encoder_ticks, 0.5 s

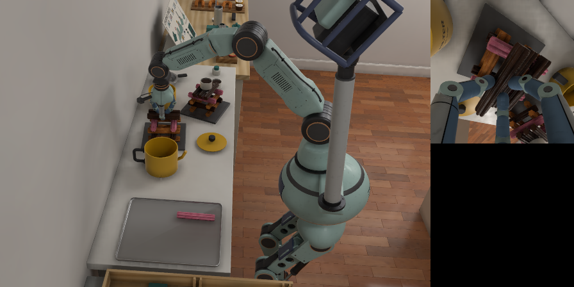R joints 5 33 81 -13 55 80, 572 -102 991, 5 -20 -98, 21 -95 21, 21, tips 0 -21 146, 15 10 146, -14 10 146. Torso joints 284. Base. Camera 134 1317 2036, 12 -77 -63, -98 -19 5
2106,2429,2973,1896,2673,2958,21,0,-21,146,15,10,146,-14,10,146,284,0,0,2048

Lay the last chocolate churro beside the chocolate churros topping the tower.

2105,2447,2984,1890,2645,2968,23,0,-22,146,18,11,146,-17,10,146,284,0,0,2048
